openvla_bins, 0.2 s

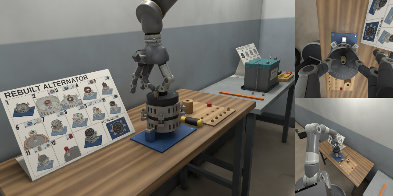R 32 -29 840, 7 95 32, -72 -17 67, 9, tips 0 -19 158, 30 95 176, 0 14 160, -30 97 176. Base. Camera 433, -7 -95 -31

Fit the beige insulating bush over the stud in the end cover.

129 136 131 128 128 128 0 128 128 128 128 128 128 128 128 128 128 128 128 128 128 128
